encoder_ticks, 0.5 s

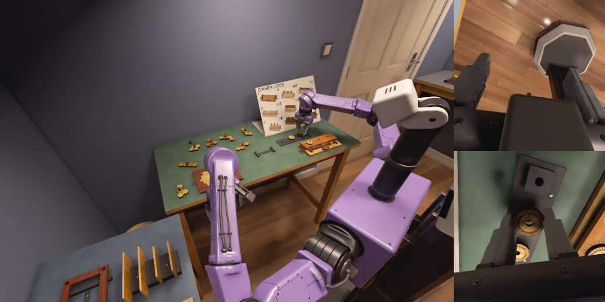R joints 123 59 60 84 70 110 68, 546 -394 42, 0 0 -100, -99 -12 0, 35. L joints 166 78 52 115 10 -160 110, 351 360 192, 0 0 -100, 0 -100 0, 94. Torso joints 603. Base. Camera 32 585 748, 62 -48 -63, -65 -75 -7
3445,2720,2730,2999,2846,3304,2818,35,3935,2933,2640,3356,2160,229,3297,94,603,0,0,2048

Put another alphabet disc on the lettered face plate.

3589,2778,2653,3066,2826,3386,2217,25,3935,2933,2640,3356,2160,229,3297,94,603,0,0,2048
